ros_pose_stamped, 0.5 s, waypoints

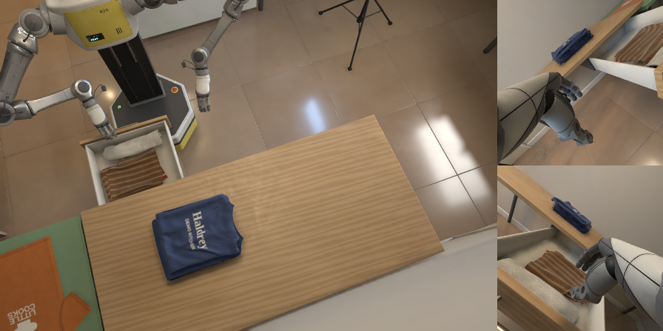R 419 -147 859, 28 6 -96, 95 14 29, 43, tips 14 23 134, 25 81 135, 6 83 135, -11 82 131. L 403 314 832, 17 -4 -98, -95 26 -17, 79, tips 11 -3 134, 25 -99 135, 7 -99 135, -11 -99 131. Base. Camera 1333 217 2459, -31 12 -94, 34 94 0
right_pose: {position: {x: 0.4194, y: -0.1470, z: 0.8586}, orientation: {x: 0.645, y: 0.750, z: 0.116, w: 0.090}}
right_gripper: {position: 0.0432}
right_thumb: {thumb_x: 0.0141, thumb_y: 0.0228, thumb_z: 0.1335}
right_index: {index_x: 0.0246, index_y: 0.0813, index_z: 0.1351}
right_middle: {middle_x: 0.0065, middle_y: 0.0832, middle_z: 0.1350}
right_ring: {ring_x: -0.0111, ring_y: 0.0821, ring_z: 0.1311}
left_pose: {position: {x: 0.4034, y: 0.3141, z: 0.8324}, orientation: {x: -0.604, y: 0.792, z: -0.068, w: 0.054}}
left_gripper: {position: 0.0794}
left_thumb: {thumb_x: 0.0108, thumb_y: -0.0031, thumb_z: 0.1342}
left_index: {index_x: 0.0250, index_y: -0.0986, index_z: 0.1353}
left_middle: {middle_x: 0.0068, middle_y: -0.0988, middle_z: 0.1352}
left_ring: {ring_x: -0.0112, ring_y: -0.0992, ring_z: 0.1312}
base: {forward: 0.0000, left: 0.0000, turn_left: 0.000}

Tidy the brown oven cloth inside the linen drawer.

right_pose: {position: {x: 0.4999, y: -0.1802, z: 0.8413}, orientation: {x: 0.585, y: 0.809, z: 0.046, w: 0.036}}
right_gripper: {position: 0.0391}
right_thumb: {thumb_x: 0.0140, thumb_y: 0.0269, thumb_z: 0.1332}
right_index: {index_x: 0.0246, index_y: 0.0780, index_z: 0.1351}
right_middle: {middle_x: 0.0065, middle_y: 0.0805, middle_z: 0.1350}
right_ring: {ring_x: -0.0111, ring_y: 0.0789, ring_z: 0.1311}
left_pose: {position: {x: 0.4035, y: 0.3142, z: 0.8324}, orientation: {x: -0.604, y: 0.792, z: -0.068, w: 0.054}}
left_index: {index_x: 0.0250, index_y: -0.0987, index_z: 0.1353}
left_middle: {middle_x: 0.0068, middle_y: -0.0989, middle_z: 0.1352}
left_ring: {ring_x: -0.0111, ring_y: -0.0989, ring_z: 0.1312}
base: {forward: 0.0000, left: -0.0002, turn_left: 0.000}
